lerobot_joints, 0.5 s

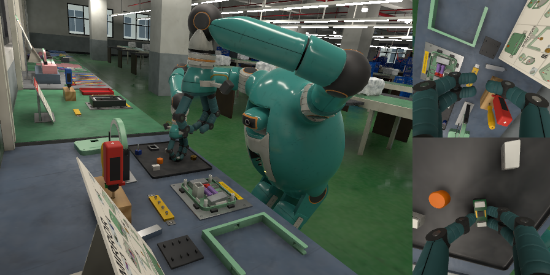R joints 97 58 -86 117 83 -75 -133, 418 -129 24, 0 -1 -100, -83 -56 0, 15, tips 0 -16 145, 12 16 147, -12 16 146. L joints 117 83 -77 87 -73 101 62, 511 351 289, 2 0 -100, 86 50 1, 13, tips 0 15 129, 12 -14 131, -12 -14 131. Torso joints 436. Base. Camera 708 931 483, -35 -88 -31, -94 33 9
{"right_j1.pos": 96.6, "right_j2.pos": 57.8, "right_j3.pos": -85.6, "right_j4.pos": 116.5, "right_j5.pos": 82.9, "right_j6.pos": -75.3, "right_j7.pos": -133.5, "right_grip.pos": 12, "right_thumb_x.pos": 0.0, "right_thumb_y.pos": -16.4, "right_thumb_z.pos": 145.3, "right_index_x.pos": 11.5, "right_index_y.pos": 15.5, "right_index_z.pos": 146.9, "right_middle_x.pos": -11.5, "right_middle_y.pos": 16.4, "right_middle_z.pos": 146.3, "left_j1.pos": 116.6, "left_j2.pos": 83.0, "left_j3.pos": -77.3, "left_j4.pos": 87.4, "left_j5.pos": -73.1, "left_j6.pos": 101.5, "left_j7.pos": 62.1, "left_grip.pos": 10, "left_thumb_x.pos": 0.0, "left_thumb_y.pos": 15.3, "left_thumb_z.pos": 129.1, "left_index_x.pos": 11.5, "left_index_y.pos": -14.4, "left_index_z.pos": 130.8, "left_middle_x.pos": -11.5, "left_middle_y.pos": -14.3, "left_middle_z.pos": 130.7, "t1.pos": 435.8, "forward.pos": 0.0, "left.pos": 0.0, "turn_left.pos": 0.0}

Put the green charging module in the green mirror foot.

{"right_j1.pos": 99.5, "right_j2.pos": 55.7, "right_j3.pos": -84.3, "right_j4.pos": 117.0, "right_j5.pos": 86.9, "right_j6.pos": -75.2, "right_j7.pos": -129.2, "right_grip.pos": 0, "right_thumb_x.pos": 0.0, "right_thumb_y.pos": -5.7, "right_thumb_z.pos": 141.1, "right_index_x.pos": 11.5, "right_index_y.pos": 6.9, "right_index_z.pos": 143.5, "right_middle_x.pos": -11.5, "right_middle_y.pos": 9.2, "right_middle_z.pos": 144.1, "left_j1.pos": 116.4, "left_j2.pos": 83.0, "left_j3.pos": -77.4, "left_j4.pos": 87.3, "left_j5.pos": -73.1, "left_j6.pos": 101.3, "left_j7.pos": 62.0, "left_grip.pos": 10, "left_thumb_x.pos": 0.0, "left_thumb_y.pos": 14.9, "left_thumb_z.pos": 128.5, "left_index_x.pos": 11.5, "left_index_y.pos": -14.7, "left_index_z.pos": 130.9, "left_middle_x.pos": -11.5, "left_middle_y.pos": -14.4, "left_middle_z.pos": 131.0, "t1.pos": 436.6, "forward.pos": 0.0, "left.pos": 0.1, "turn_left.pos": 0.0}
